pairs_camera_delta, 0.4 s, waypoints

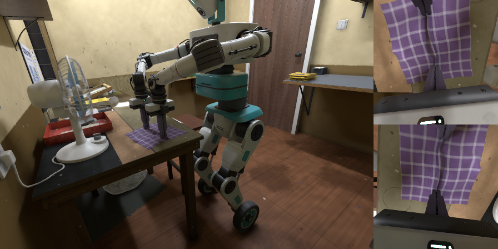R -222 12 977, 6 92 38, -76 29 -58, 2. L -113 53 861, 5 93 37, 75 -28 60, 2. Base. Camera 1134, -6 -92 -38

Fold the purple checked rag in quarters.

R: position x=+1 y=+2 z=+2 rotation rx=+0.2 ry=+0.5 rz=-0.2 grip=+1 | L: position x=+1 y=+3 z=+0 rotation rx=+0.2 ry=+0.2 rz=-0.5 grip=+1 | base forward=+0 left=+0 turn_left=+0.0
